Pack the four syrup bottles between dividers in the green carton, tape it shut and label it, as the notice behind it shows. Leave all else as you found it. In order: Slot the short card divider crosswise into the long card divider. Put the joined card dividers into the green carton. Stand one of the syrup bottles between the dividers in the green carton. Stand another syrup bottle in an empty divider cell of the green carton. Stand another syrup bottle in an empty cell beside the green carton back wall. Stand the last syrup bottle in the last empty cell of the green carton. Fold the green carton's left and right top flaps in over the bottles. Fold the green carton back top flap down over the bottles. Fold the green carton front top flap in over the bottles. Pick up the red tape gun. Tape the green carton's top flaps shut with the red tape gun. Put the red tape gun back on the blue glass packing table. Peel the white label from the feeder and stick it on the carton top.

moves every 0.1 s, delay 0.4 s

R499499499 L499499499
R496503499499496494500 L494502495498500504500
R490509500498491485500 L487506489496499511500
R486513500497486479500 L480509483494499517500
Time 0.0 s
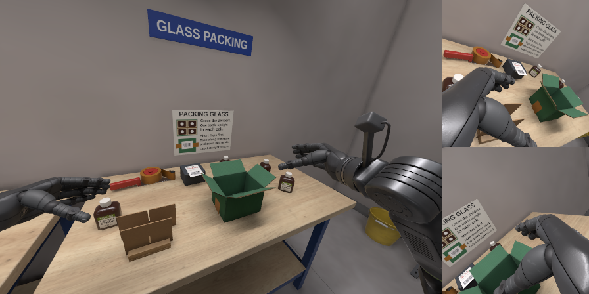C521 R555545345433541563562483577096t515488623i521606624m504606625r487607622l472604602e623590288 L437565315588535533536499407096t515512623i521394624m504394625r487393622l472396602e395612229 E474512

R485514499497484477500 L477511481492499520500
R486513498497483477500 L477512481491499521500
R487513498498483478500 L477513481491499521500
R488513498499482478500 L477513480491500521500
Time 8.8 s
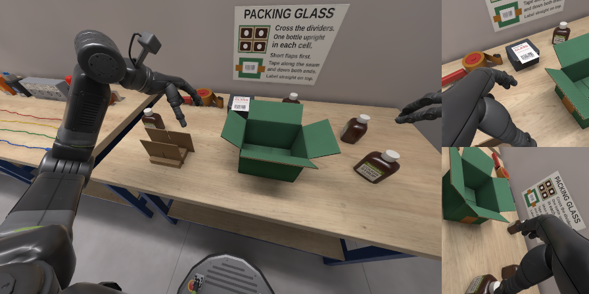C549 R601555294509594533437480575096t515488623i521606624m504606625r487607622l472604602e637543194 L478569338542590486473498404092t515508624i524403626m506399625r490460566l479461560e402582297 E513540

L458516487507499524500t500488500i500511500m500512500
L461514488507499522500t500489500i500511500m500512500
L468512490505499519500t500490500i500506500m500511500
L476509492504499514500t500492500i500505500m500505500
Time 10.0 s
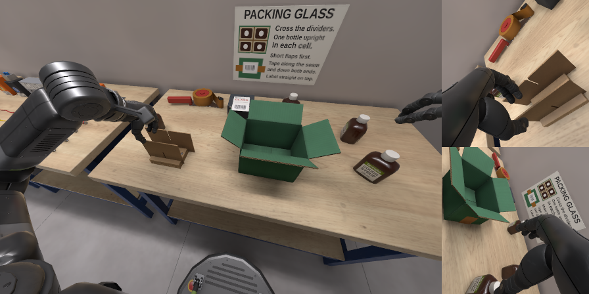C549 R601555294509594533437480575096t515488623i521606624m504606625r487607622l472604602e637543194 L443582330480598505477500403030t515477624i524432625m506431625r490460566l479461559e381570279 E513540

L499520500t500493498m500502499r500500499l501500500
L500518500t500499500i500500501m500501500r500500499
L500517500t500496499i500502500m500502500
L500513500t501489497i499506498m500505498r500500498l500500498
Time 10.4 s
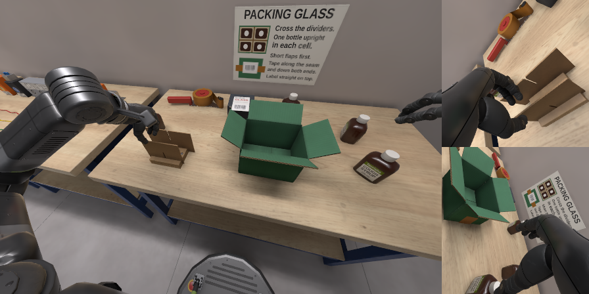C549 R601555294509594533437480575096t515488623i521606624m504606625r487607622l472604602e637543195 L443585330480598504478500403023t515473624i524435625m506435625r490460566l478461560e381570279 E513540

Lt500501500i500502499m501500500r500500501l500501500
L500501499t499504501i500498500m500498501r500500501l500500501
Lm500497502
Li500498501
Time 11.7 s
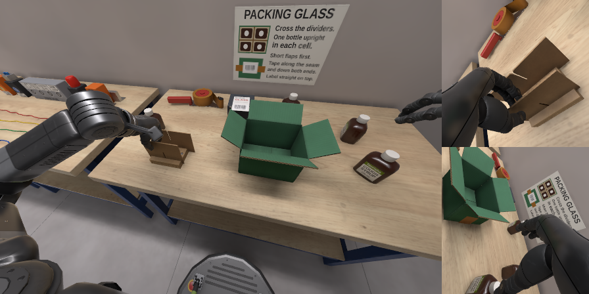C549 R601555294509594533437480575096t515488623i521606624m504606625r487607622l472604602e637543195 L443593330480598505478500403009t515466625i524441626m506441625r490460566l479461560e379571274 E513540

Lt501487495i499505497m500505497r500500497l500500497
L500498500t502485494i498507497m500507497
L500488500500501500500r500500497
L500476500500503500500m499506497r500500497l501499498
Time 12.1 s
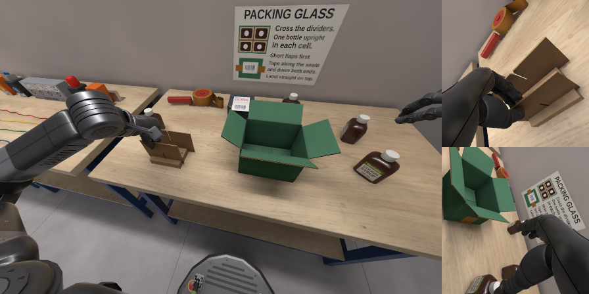C549 R601555294509594533437480575096t515488623i521606624m504606625r487607622l472604602e637543195 L443593330480598505478500403001t515462625i524446626m506446626r490460566l479461560e379571274 E513540

L499465500500509500500t501487495r500500497l501499498
L499460499500517500500r500500497l501499498
L499456499501522500500r500500497l500500498
L499456499500524500500
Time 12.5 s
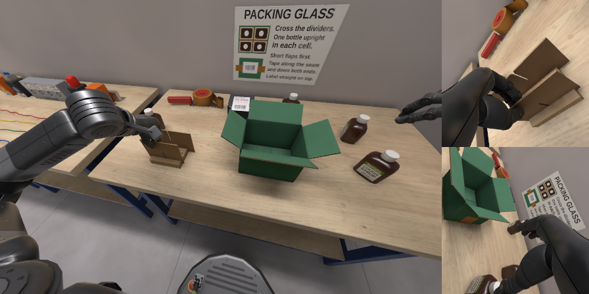C549 R601555294509594533437480575096t515488623i521606624m504606625r487607622l472604602e637543195 L443592330480598505477500403000t515459624i524446625m507446625r490460563l479461557e379571275 E513540

L500462501500525500500r500499497l500500498
L501467503500526500500
L503479507500525500500
L505488510500525500500r499499499l500499498
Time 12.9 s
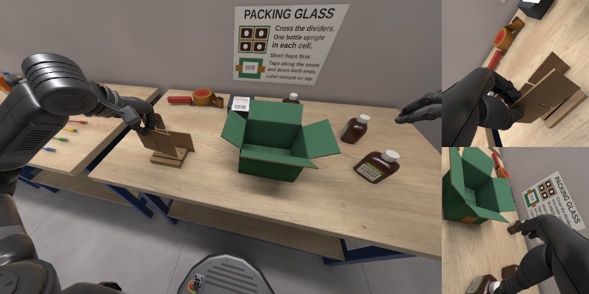C549 R601555294509594533437480575096t515488623i521606624m504606625r487607622l472604602e637543195 L443577330481598509458500409000t515459624i523446625m506446625r490460560l479460554e379568276 E513540

L507496513500525500500
L507498514500525500500
L507499515500525500500r500499499
L507500515500525500500
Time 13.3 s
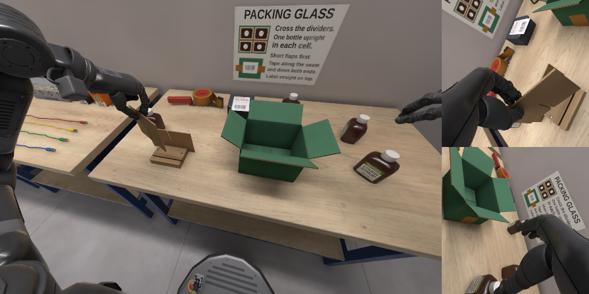C549 R601555294509594533437480575096t515488623i521606624m504606625r487607622l472604602e637543195 L444564331485598515430500429000t515459624i523446625m506446625r490459557l479460553e381566280 E513540

L507500514500525500500
L507499514501525500500
L507499514501525500500
L507500514500525500500e517495517
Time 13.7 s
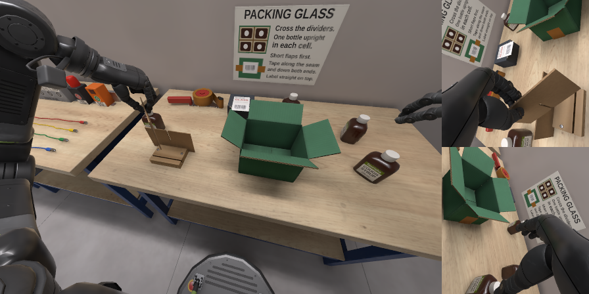C549 R601555294509594533437480575096t515488623i521606624m504606625r487607622l472604602e637543194 L447563337491598519410500457000t515459624i523446625m506446625r490458557l478459551e386568285 E513540

L508499514500525500500e514487515
L507499514500523500500e512483513
L504498509501515500500e508488508
L501499503e503495503
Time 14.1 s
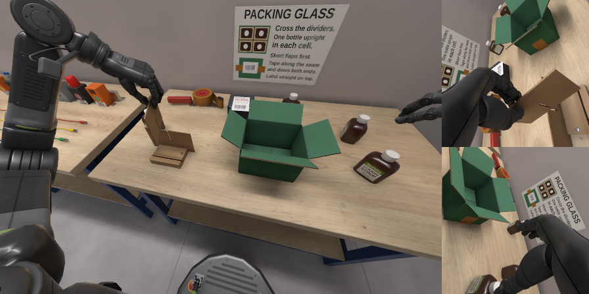C549 R601555294509594533437480575096t515488623i521606624m504606625r487607622l472604602e637543194 L450563343498598521400500491000t515459624i523446625m506446625r490458556l478459551e393570293 E513540

L499499499501501500500
hold
L499499499500500500500
L499502500499500499500
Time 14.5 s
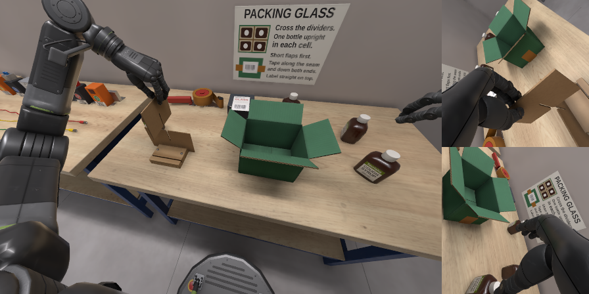C549 R601555294509594533437480575096t515488623i521606624m504606625r487607622l472604602e637543194 L453563348505598520402500521000t515459624i523446625m506446625r490458556l478459551e398564298 E513540

L499508500498502497500
L499513501498502497500
L499515500498502497500
L499513500
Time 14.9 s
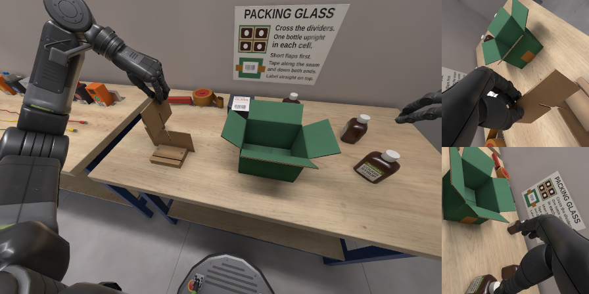C549 R601555294509594533437480575096t515488623i521606624m504606625r487607622l472604602e637543194 L453563348505598521403500522000t515459624i523446625m506446625r490458556l478459551e398564298 E513540

L499513499
L500513499
L500517499
L500520499
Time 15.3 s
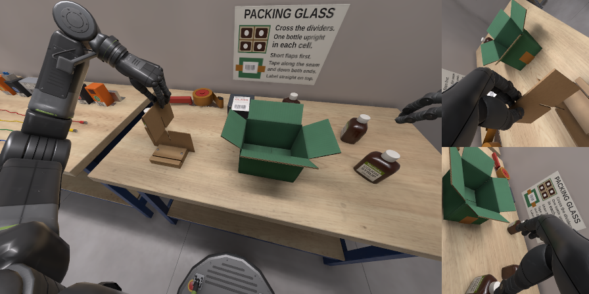C549 R601555294509594533437480575096t515488623i521606624m504606625r487607622l472604602e637543194 L453567349509598518403504525000t515459624i523446625m506446625r490458556l478459551e397567297 E513540

L499524499
L499525499
L499524499
L500520499
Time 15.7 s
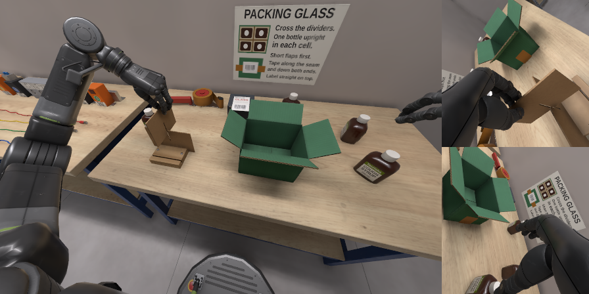C549 R601555294509594533437480575096t515488623i521606624m504606625r487607622l472604602e637543194 L453574349510598518403505525000t515459624i523446625m506446625r490458556l478459551e396570295 E513540

L500516499
L500512499
hold
hold
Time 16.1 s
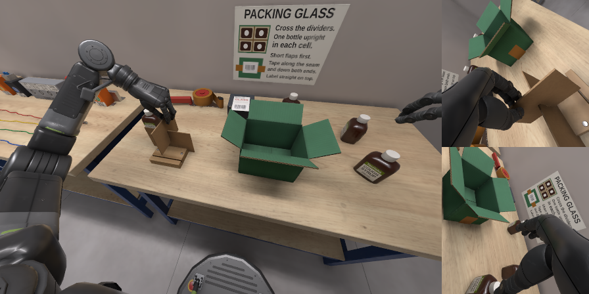C549 R601555294509594533437480575096t515488623i521606624m504606625r487607622l472604602e637543194 L453584349509598518403505525000t515459624i523446625m506446625r490458556l478459551e394575292 E513540

hold
hold
hold
Lt501490496i499506498r500499500
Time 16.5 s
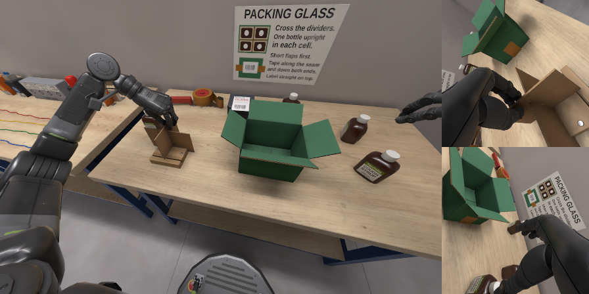C549 R601555294509594533437480575096t515488623i521606624m504606625r487607622l472604602e637543194 L453589349509598517403505525000t515459624i523446625m506446625r490458556l478459551e393577290 E513540

Lt500496499i500502499m500502499
Lt500501500i500499500m500499500r500501500
L499497499t500501500i500498500m500498500r500501500
L499485499500499500500t500501500i500498500m500498500
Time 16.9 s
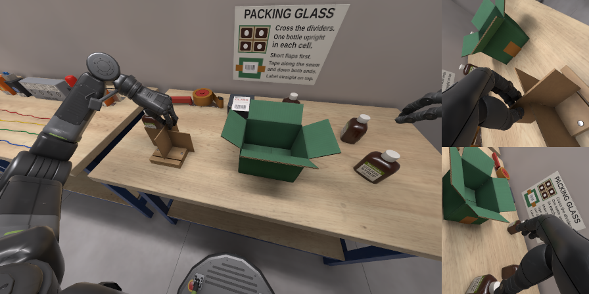C549 R601555294509594533437480575096t515488623i521606624m504606625r487607622l472604602e637543194 L453589349510598518403505525000t515459624i523446625m506446625r490458556l478459551e393577290 E513540

L499474499500496500500t500502500i500498500m500498500e500488504
L498476498498486499500t500505500i500495500m500495500r500500501l500500501e492487496
L496488497497475499500t500506500i500494500m500494500r500500503l500501503e484493486
L494497496496469499500r500501504l501503504
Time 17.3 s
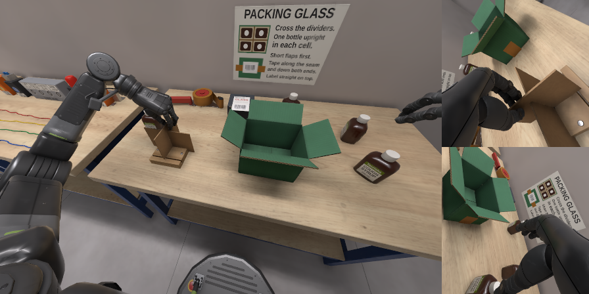C549 R601555294509594533437480575096t515488623i521606624m504606625r487607622l472604602e637543194 L453589349510598518403505525002t515461624i524445625m506445625r490458556l478459551e393577290 E513540

L494499497497468499500t500503500r500501507l501502505
L495499497497468499500l500501503
L495499497497468499500r500501504l500500502
L495499497496468499500r500500502l500500502
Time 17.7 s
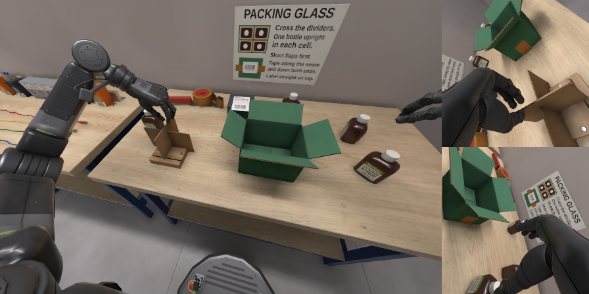C549 R601555294509594533437480575096t515488623i521606624m504606625r487607622l472604602e637543194 L452581348507598517400506507010t515465624i524440625m506440625r490458557l478459552e390573289 E513540

L495499497496468499500r500500502
L495499497496468498500
L494499497497468499500l500500502
L494499498496468499500
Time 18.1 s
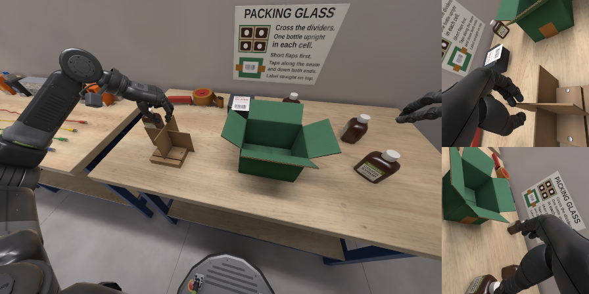C549 R601555294509594533437480575096t515488623i521606624m504606625r487607622l472604602e637543194 L450581347501599514407506463015t515468624i524438625m506438625r490460564l478461556e383571281 E513540

L495499498496468499500
L495499498496467499500
L495499498497469499500
L497499498498480499500
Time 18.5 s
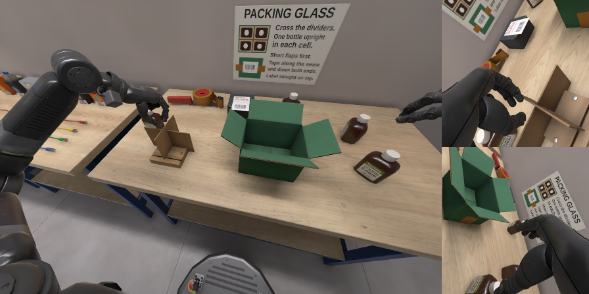C549 R601555294509594533437480575096t515488623i521606624m504606625r487607622l472604602e637543194 L447581346498600508433505426015t515468624i524438625m506438625r490460566l478461558e380568278 E513540

L498499499
hold
hold
hold
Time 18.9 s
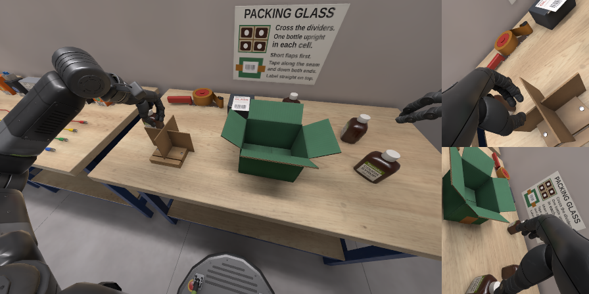C549 R601555294509594533437480575096t515488623i521606624m504606625r487607622l472604602e637543194 L445581345497600502471501404015t515468624i524438625m506438625r490460566l478461560e382568280 E513540

L500508499t500502500i500498500m500498500
L499516499
L499522499i500499500
L499522499
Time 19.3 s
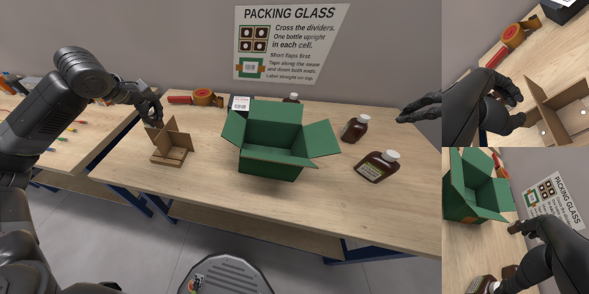C549 R601555294509594533437480575096t515488623i521606624m504606625r487607622l472604602e637543194 L445581345497600501478500403015t515468624i524438625m506438625r490460566l478461560e382568281 E513540

L499520499
L500515500
L500509500
hold
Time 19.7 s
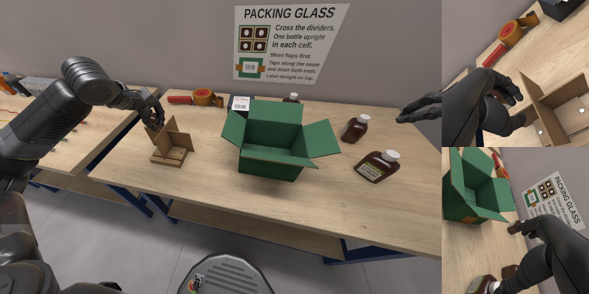C549 R601555294509594533437480575096t515488623i521606624m504606625r487607622l472604602e637543194 L444586345497600501478500403019t515470624i524436625m506436625r490460566l478461560e381569279 E513540

hold
hold
Lt500495500i500504500m500505500
hold
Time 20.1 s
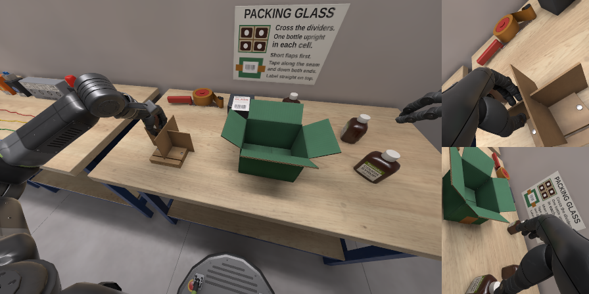C549 R601555294509594533437480575096t515488623i521606624m504606625r487607622l472604602e637543194 L445593345497600501477500403019t515470624i524436625m506436625r490460566l478461560e380570277 E513540

Li500504500
Lt500496500i500505500m500505500
Lt500496500m500505500
Li500505500m500505500
Lt500496500i500505500m500505500
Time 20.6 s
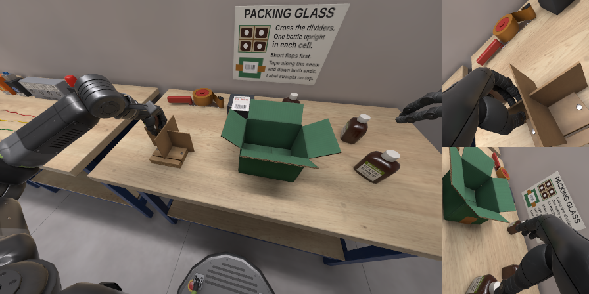C549 R601555294509594533437480575096t515488623i521606624m504606625r487607622l472604602e637543194 L445593345497600501477500403011t515466624i524440625m506440625r490460566l478461560e380570276 E513540

Lt500496500i500505500m500505500
L500492500t500499500i500501500m500501500
L500480500t501492497i499503498m500503498r500500499l501500499e503494506
L502467499t502484494i498506497m499506496r500500497l501500497
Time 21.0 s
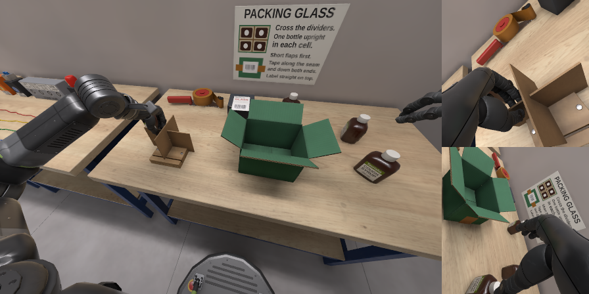C549 R601555294509594533437480575096t515488623i521606624m504606625r487607622l472604602e637543194 L445593345497600501477500403002t515462624i524445625m506445625r490460566l478461560e380570276 E513540

L506460498501501500500t503480492i497508496m499509495
L514456496502502500500t502482492r500500497
L520453496502503500500t502482492i498510496m499509495r500500497l501499497
L524449495503503500500t502482493
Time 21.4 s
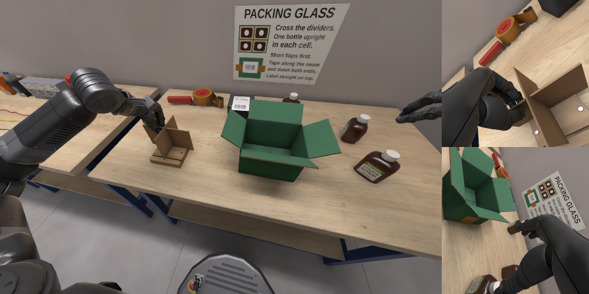C549 R601555294509594533437480575096t515488623i521606624m504606625r487607622l472604602e637543194 L445588345497600501478500403000t515461624i524447625m507447625r490460566l479461559e380570277 E513540

L524448495503503500500r500500497e526481530
L524448494503504500500r500500497l500500498e522470524
L524449494503504500500e516460516
L525450494503503499500i497509497r500499497l500500498e515455511
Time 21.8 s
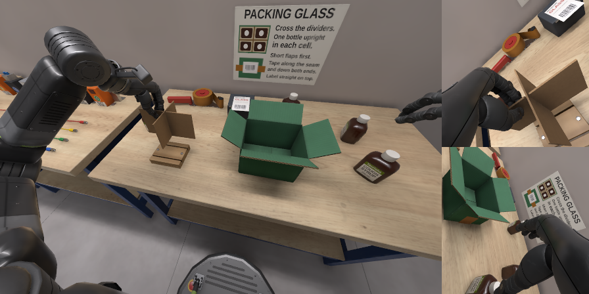C549 R601555294509594533437480575096t515488623i521606624m504606625r487607622l472604602e637543194 L451571344497600503475503403000t515460623i523447625m506447625r490460562l479461555e386567286 E513540

L526450494503503499500e516451507
L531454493504504499500e519453506
L538462491504504499500i498510496r499499499l500499499e525464510
L546474490504504499500e530473512
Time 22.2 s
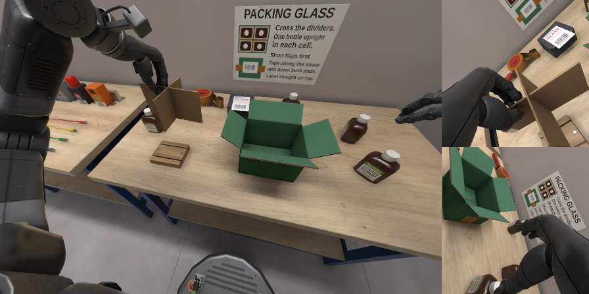C549 R601555294509594533437480575096t515488623i521606624m504606625r487607622l472604602e637543194 L460550342497600508470507405000t515460624i524447625m505447625r491460559l479460553e395556296 E513540

L551488489504504499500e529476510
L553501489504504499500r500499499l500499499e530482510
L554508489503504499500e532489512
L553512489503504499500e536495514
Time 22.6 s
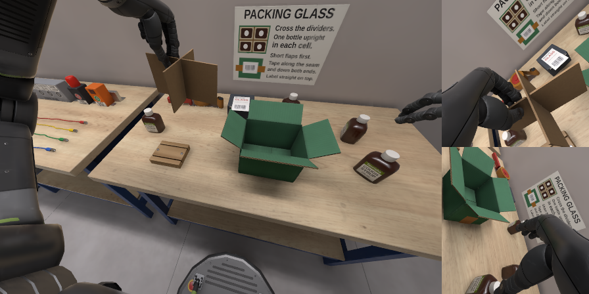C549 R601555294509594533437480575096t515488623i521606624m504606625r487607622l472604602e637543195 L475534339499599513465512407000t514460624i523447626m505447625r490458557l479460552e403538300 E513540

L553513490503504499500e538496513
L551516489503504499500e538497511
L550519489503504499500
L547522490504503499500
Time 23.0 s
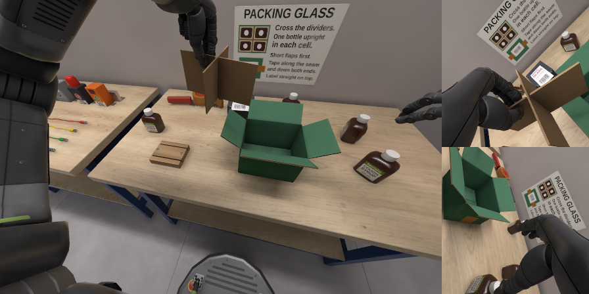C549 R601555294509594533437480575096t515488623i521606624m504606625r487607622l472604602e637543194 L496534336500598517460516410000t514460624i523447626m505447625r490458556l478458551e416530304 E513540

L546525491504503499500
L539524492503503499500
L530521493502503499500
L518513495
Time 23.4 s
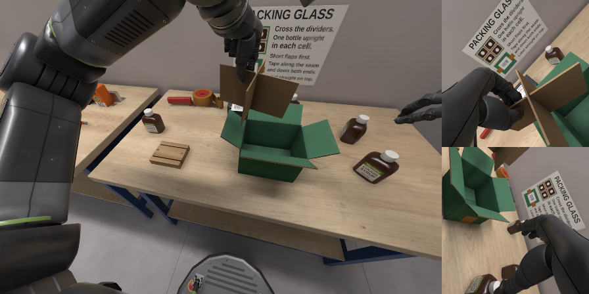C549 R601555294509594533437480575096t515488623i521606624m504606625r487607622l472604602e637543195 L517542332502598521456520413000t514460624i523447626m505447625r490458556l478458551e431529309 E513540

L507506497
hold
hold
hold
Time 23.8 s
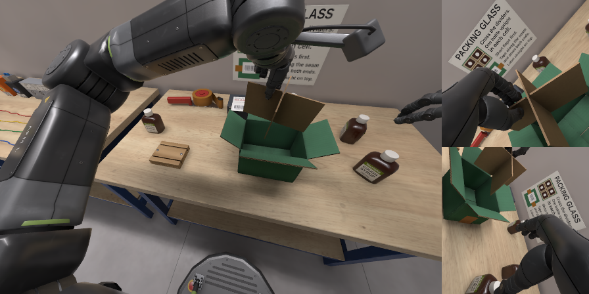C549 R601555294509594533437480575096t515488623i521606624m504606625r487607622l472604602e636543194 L532551329503597525452524415000t514460624i523447626m505447625r490458556l478458551e443532312 E513540

Lt501482493
hold
hold
hold
L498509503494501499500
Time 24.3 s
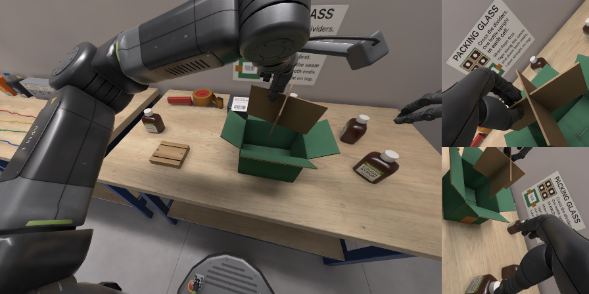C549 R601555294509594533437480575096t515488623i521606624m504606625r487607622l472604602e637543194 L534552329503597525452524415000t514460624i523447626m505447625r490458556l478458551e445533313 E513540

L499519506487502498500
L499526508486502498500e495517504
L500525505490501499500e496514503
L499523502494501499500
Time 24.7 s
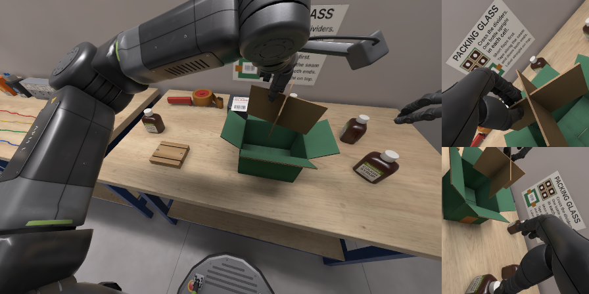C549 R601555294509594533437480575096t515488623i521606624m504606625r487607622l472604602e636543194 L534552329503597525452524415000t514460624i523447625m505447625r490458556l478458551e445533313 E513540

L499523499
L499524499500500500500
L499528499
L499530500
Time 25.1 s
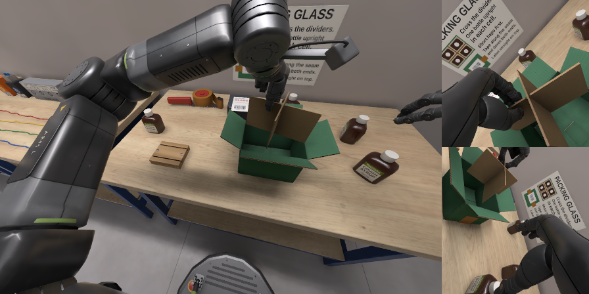C549 R601555295509594533437480575096t515488623i521606624m504606625r487607622l472604602e637543194 L534561331506599509451511414000t514460624i523447625m505447625r490458556l478458551e443540314 E513540

L499532499500498500500
L498530498500493500500
L498528496500487499500
L498525495500483499500e512509502
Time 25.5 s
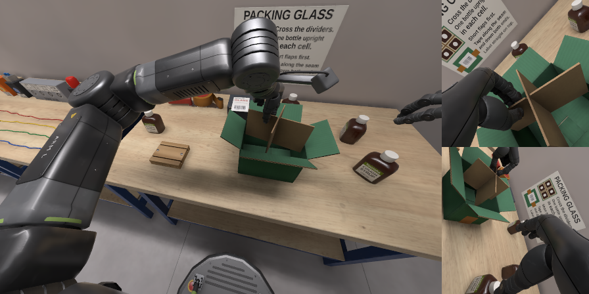C549 R601555294509594533437480575096t515488623i521606624m504606625r487607622l472604602e637543195 L534572331506600507451509413000t514460624i523447625m505447625r490458556l478458551e442546315 E513540

L498524494500483500500e516507501
L498520496500487501500e512506501
L498514498500493500500
L498508499500497500500
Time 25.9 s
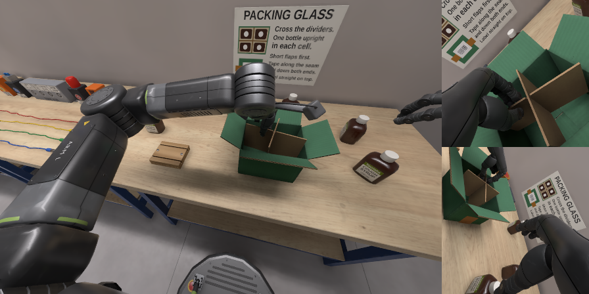C549 R601555294509594533437480575096t515488623i521606624m504606625r487607622l472604602e637543194 L534584331506600508459509409000t514460624i523447625m505447625r490458556l478458551e443553316 E513540

hold
hold
hold
Lt500491497i499505498m500504498
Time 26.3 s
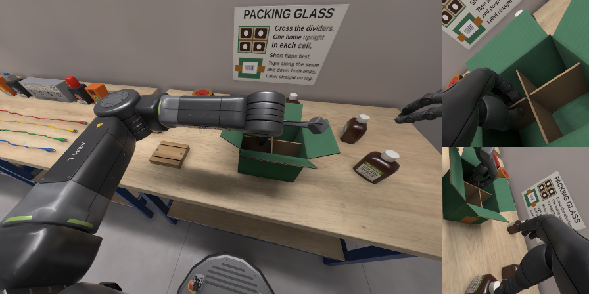C549 R601555294509594533437480575096t515488623i521606624m504606625r487607622l472604602e636543194 L533593329504600508476509403000t514460624i523447625m505447625r490458556l478458551e447555316 E513540

Lt499500500i500501500m500501500
Lt500501500i500499500m500499500
R501500498 L499497499t500501500i500498500m500498500
R511504491500502500500 L499485499t500501500i500497500m500498500
R523509482500504500500 L497471500t500502500i500497500m500497500
